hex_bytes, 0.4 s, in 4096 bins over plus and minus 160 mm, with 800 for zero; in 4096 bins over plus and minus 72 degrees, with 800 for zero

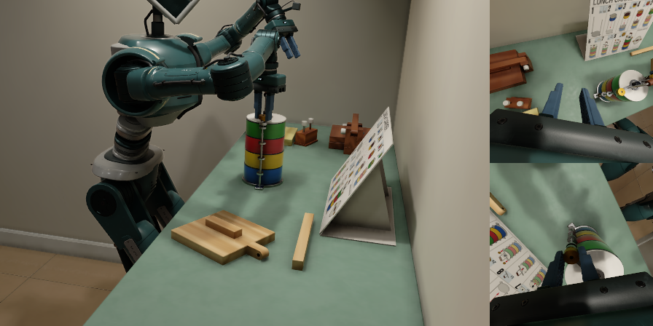R 68 364 1491, 0 100 -1, -82 1 57, 25. L 171 228 1811, 45 80 -39, -67 0 -75, 30. Base. Camera 590, 1 32 95, 100 -4 0

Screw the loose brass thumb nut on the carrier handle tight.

8057F780180A7FFD2FD93800800800800800800BAF800800800
